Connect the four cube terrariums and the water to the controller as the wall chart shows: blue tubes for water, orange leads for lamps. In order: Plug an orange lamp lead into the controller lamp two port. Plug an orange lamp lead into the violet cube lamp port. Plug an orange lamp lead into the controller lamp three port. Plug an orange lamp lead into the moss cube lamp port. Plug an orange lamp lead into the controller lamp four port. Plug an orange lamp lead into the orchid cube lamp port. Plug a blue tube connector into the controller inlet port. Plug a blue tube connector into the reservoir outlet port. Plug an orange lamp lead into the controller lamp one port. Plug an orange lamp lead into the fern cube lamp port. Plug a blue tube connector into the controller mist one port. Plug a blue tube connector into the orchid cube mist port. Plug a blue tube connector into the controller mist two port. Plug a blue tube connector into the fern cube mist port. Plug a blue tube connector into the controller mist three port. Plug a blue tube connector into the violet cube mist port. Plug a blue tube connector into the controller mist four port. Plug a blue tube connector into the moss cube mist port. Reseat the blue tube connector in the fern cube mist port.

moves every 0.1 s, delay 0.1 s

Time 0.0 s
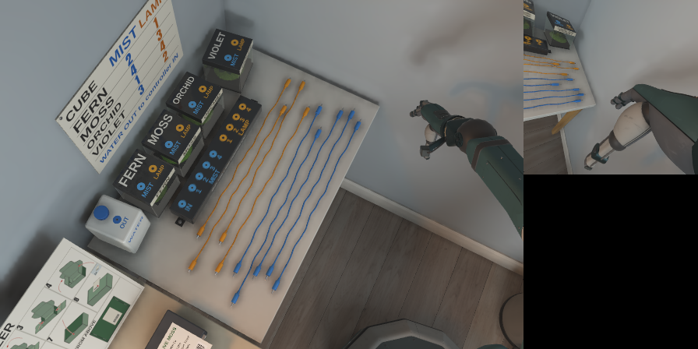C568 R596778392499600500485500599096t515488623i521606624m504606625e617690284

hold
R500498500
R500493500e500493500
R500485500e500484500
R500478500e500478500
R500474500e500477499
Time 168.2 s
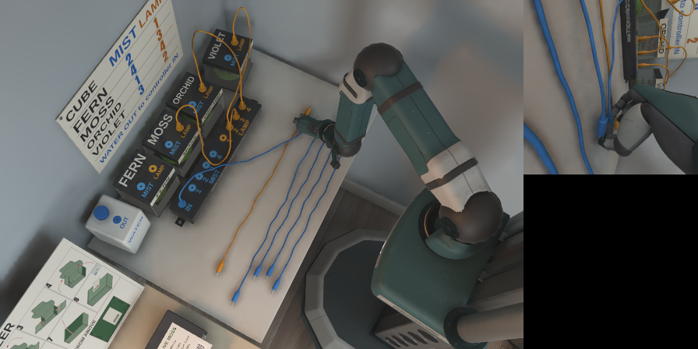C568 R536843433518577561405499530005t517532606i518561608m507544574e554712396

Ri501495500
Ri501495500
Ri501495500
Ri500495500
Rt500503499i500498499
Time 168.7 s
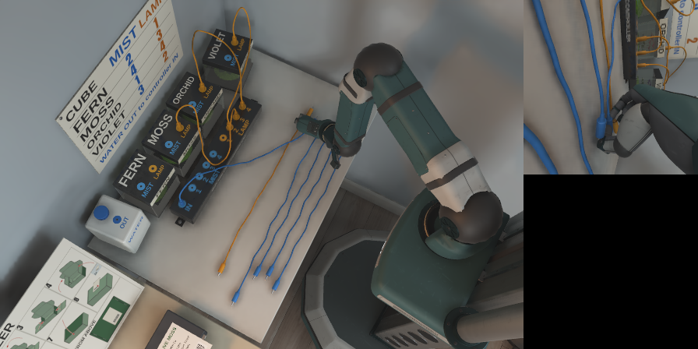C568 R536843433518577561405499530007t517528606i519556608m507544574e554712396

Rt501510497i501493496m500500497
Rt502515494i503488492
Rt502516493i503486492m500500497
Rt502516492i503485491m500500497
Ri503484490m500500497
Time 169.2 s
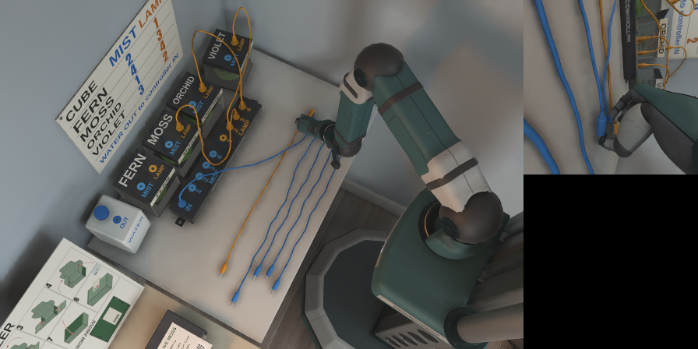C568 R536843433519577561405499530003t517532607i519556608m507544572e554712396

Rt503516491i504483490m500500497
Rm500500497
hold
Rt503516490m500500497
hold
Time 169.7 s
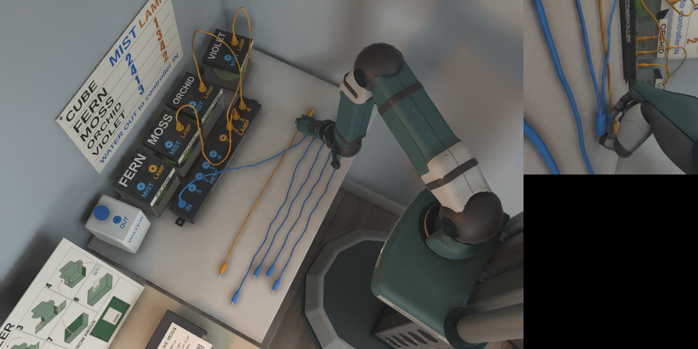C568 R536843433519577561405499530002t517532607i519556608m507544567e554712396

Rm500500497
R501496500
R501483500
R497467497500501502500t502515491m500501498
R493456490498501505500t501511493i503488493
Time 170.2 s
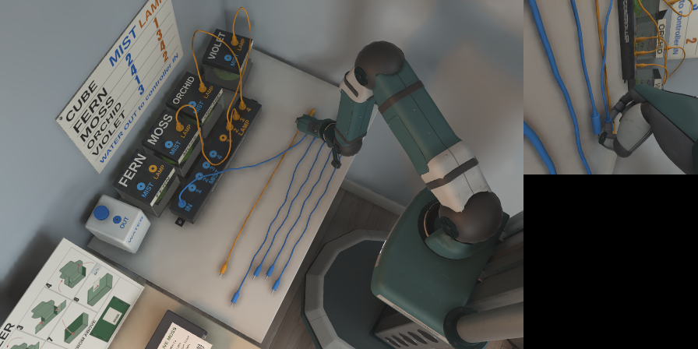C568 R536840433519577561405499530002t518532608i519555609m507544564e555709395

R487453482496502508500t500509494i502489494
R483456476494503510500t501511493i503488493
R480459472493504512500t501512492i503487492
R478461470492504513500t501514492i502485491
R477462469491504513500t501515491i504484490
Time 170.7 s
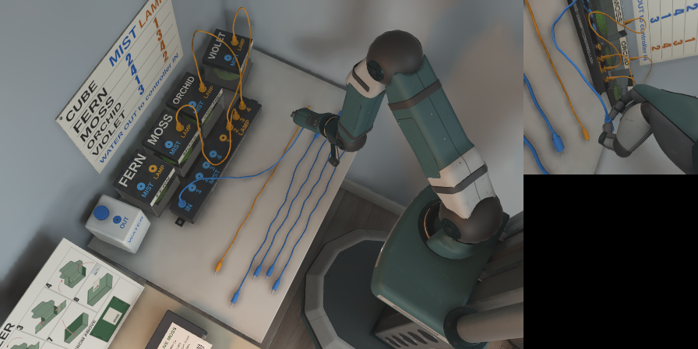C568 R529817423509584554407488535003t518532608i518555609m507545562e555686384

R476463469491503513500t501517489i504482488
R473467468491502513500
R468473467490501513500
R463480467489501513500
R460486467489500512500
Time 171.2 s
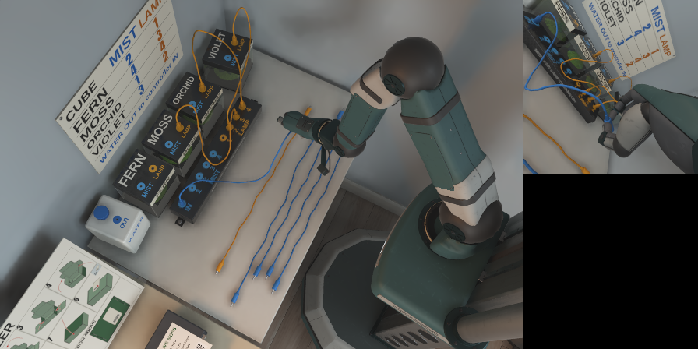C568 R515799405491592539414473543003t518532608i519555609m507545562e556670367

R458489468488499512500
R457491468488499511500
R457492467488499511500
R457492467487500510500
R458492466486500510500
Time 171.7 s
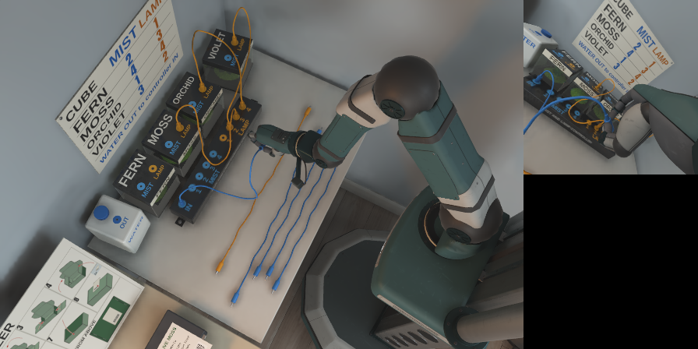C568 R494793388472594519420466550003t518532608i519555609m507545562e551667356

R457491467486500510500
R458492467486500509500
R458492467486500508500
R458492467486501508500
R457492468485501508500
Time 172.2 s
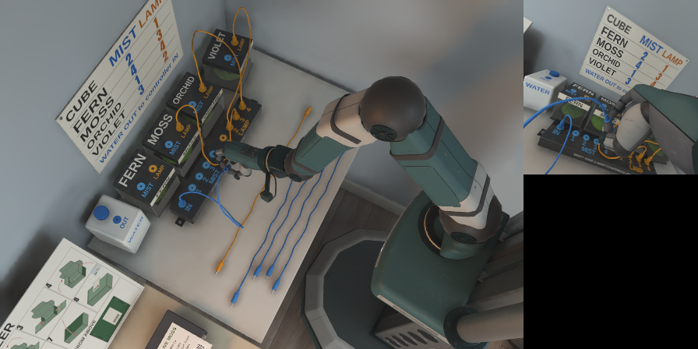C568 R471789370458590495426468559003t518532608i519555609m507545562e545668347

R455494471484502507500
R452496475484503507500
R450500483484505507500
R448504491484506507500
R448508497484507506500
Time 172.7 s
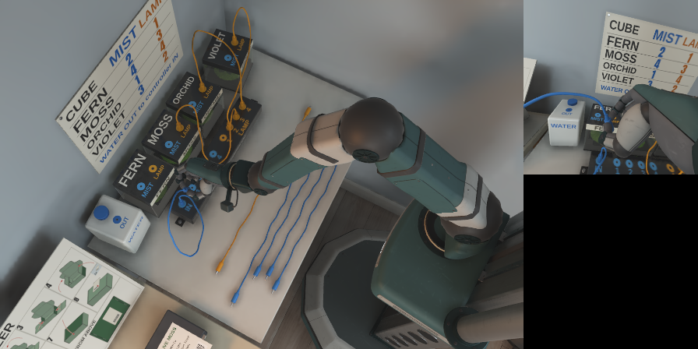C568 R447786355446580473432478570003t518532608i519555609m507545562e537675341

R448509501484508506500
R448510503485508506500
R448513504486507505500
R452518505488506504500
R460522506491504504500
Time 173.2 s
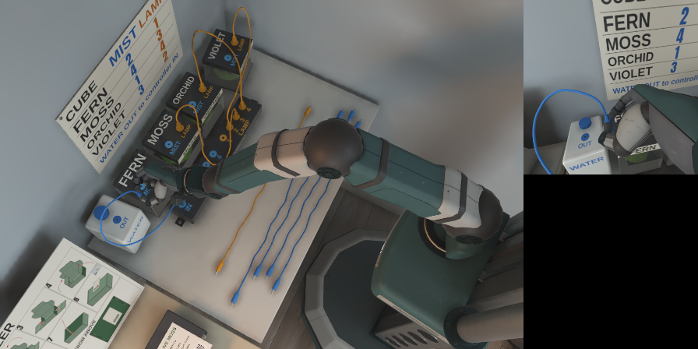C568 R418791353435565460443495582003t518532608i519555609m507545562e524692341

R471523506495503503500
R482520506
R490513505
R495507504
R498503503t501513492i503486491
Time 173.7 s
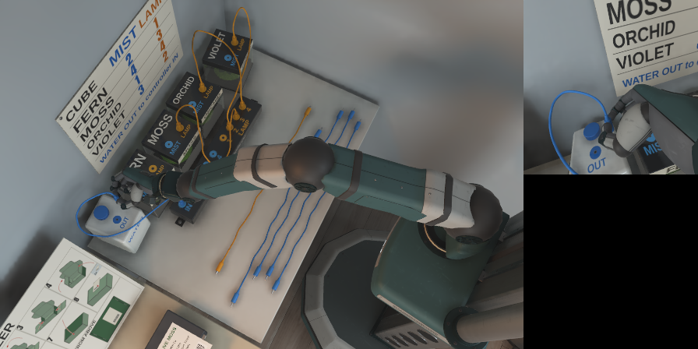C568 R403800354431559457447501585003t518532608i519555609m507545562e517709341

Rt500508495i502489494
Ri502490494
hold
hold
hold
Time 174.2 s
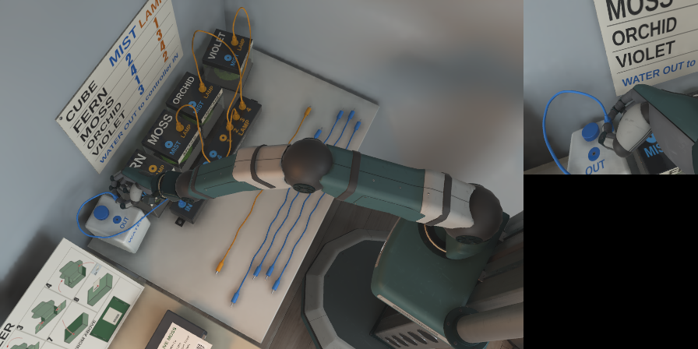C568 R403801354431559457447500585003t518532608i519555609m507545562e517711341

hold
hold
R500500497500499500500
R500501492
R500501488500498501500
R499501486501498501500
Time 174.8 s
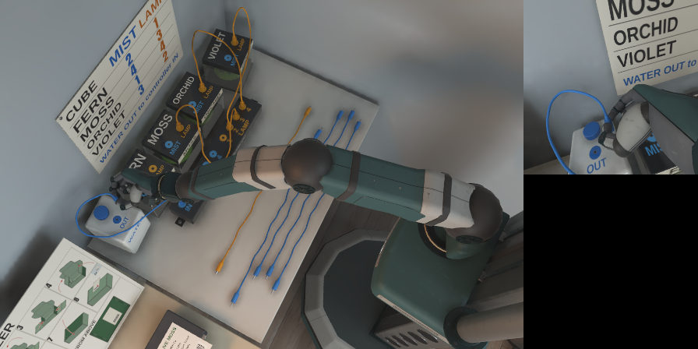C568 R403801353432559457447500585003t518532608i519555609m507545562e517711341

R499501485501498501500
R499501485501498501500
R500502486500498502500
R500503487500498501500
R500505491
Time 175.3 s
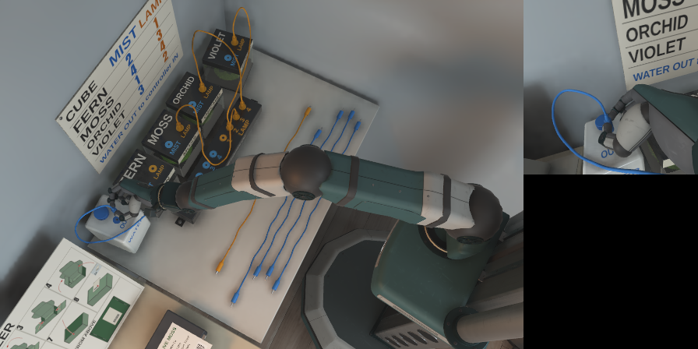C568 R403802345432557454443498582003t518532608i519555609m507545562e516711338

R500506496
R500506499500500501500
R500505499
R500505499t500509495i502489493
R500507500t500510494i502488492
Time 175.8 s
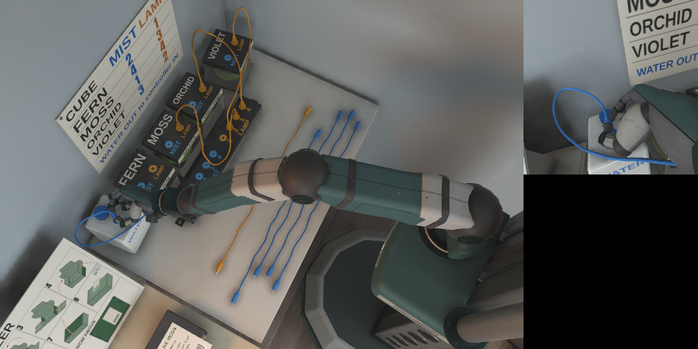C568 R403804343432557454442497582003t519532608i519555609m507545562e516713337

R500508500t500512493i502486491
R500507501t500514493i500486491
R500508501500500499500t500515492i501484490
Rt499517490i503483488
hold
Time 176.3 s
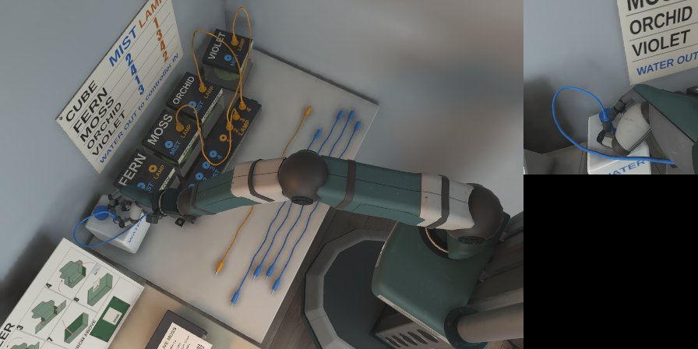C568 R402805343432556454442497582002t521532608i519554608m507545562e516715337

hold
R502507500
R502508500
R502509500
R501510500
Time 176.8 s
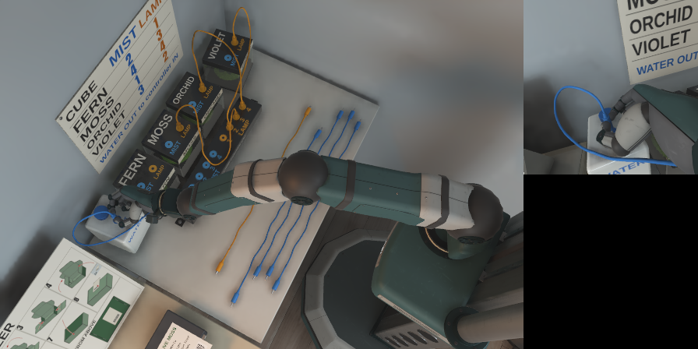C568 R402805343432556454442497582002t522532608i519554608m507545562e516715337

hold
hold
hold
hold
Rt496516491
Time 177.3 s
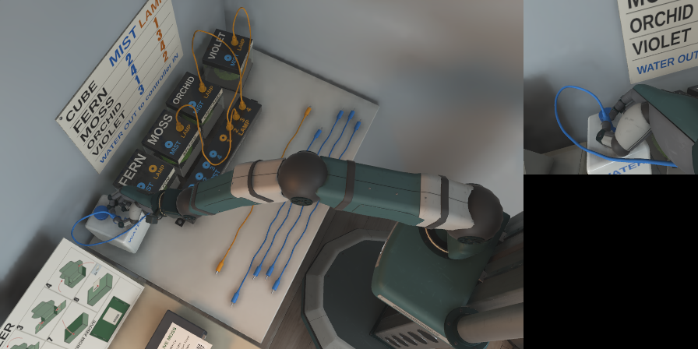C568 R402806343432556454442497582002t522533607i519554608m507545562e515715337

R502505499
R503499499
R502495500
R501492500
R500493500t497512493i503485490
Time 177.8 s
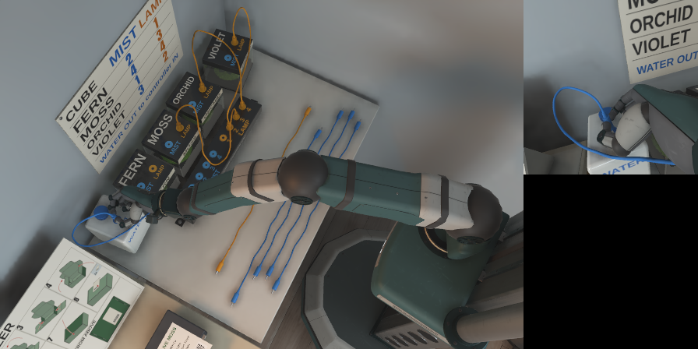C568 R403805343432557454442498581002t521533608i519555609m507545562e516714337

R500497500t496508495i502489493
Rt496507496
hold
hold
hold
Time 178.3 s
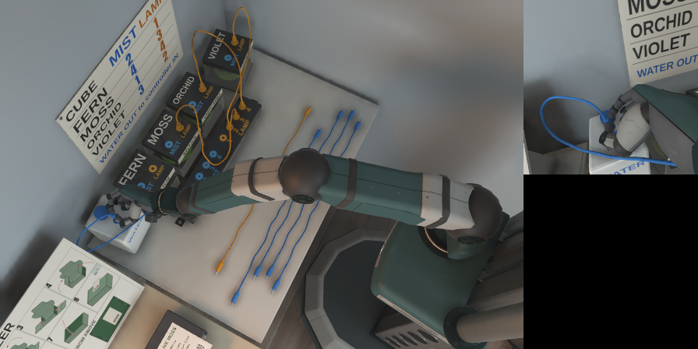C568 R403803343432557454442498582002t517533607i520555610m507545562e516712337

hold
hold
R500500500498501502500
R500500500497502504500t501506497
R501501500495503506500
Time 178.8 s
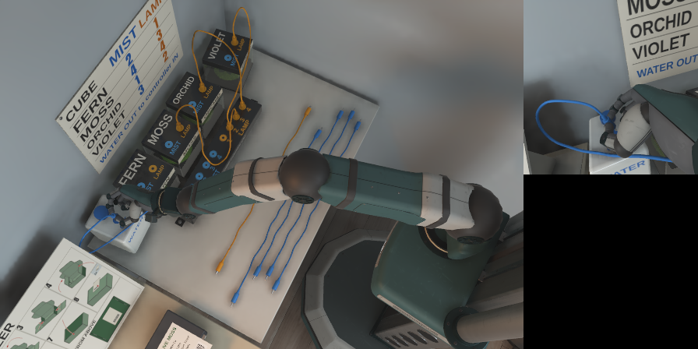C568 R403803343431556453443498582002t516533607i520555610m507545562e516712337

R500501500493503508500
R500501500493503509500
R500500499494503508500
R500502500495502506500
R500502500496501505500
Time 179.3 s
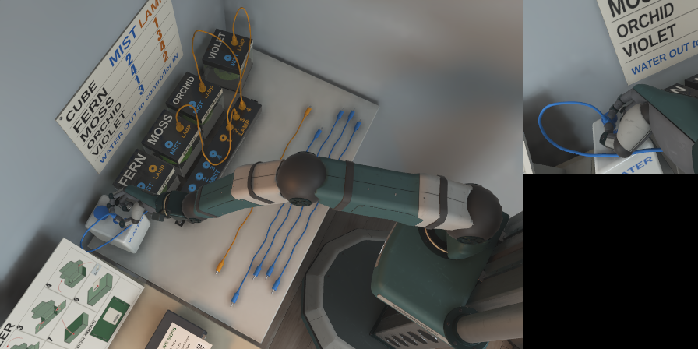C568 R402803343423541452447500585002t517533607i520555610m507545562e515716337

R500504500t502505498
R500505500499500501500
R500504500
R500503500
R500504500
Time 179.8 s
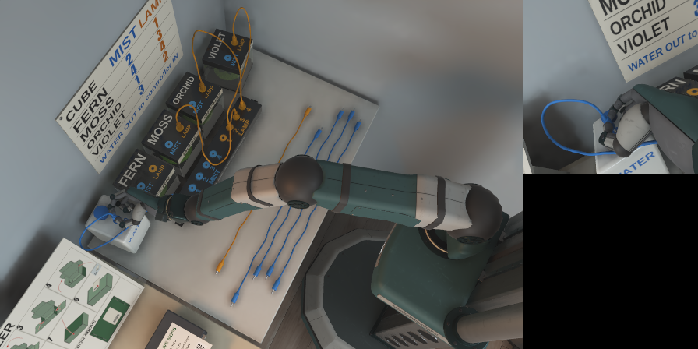C568 R402805342420536451448501585002t518533607i520555610m507545562e515720337

R500504500
hold
Rt500508496i501487490
Rt501509495i502486489
Rt501511495i502484488
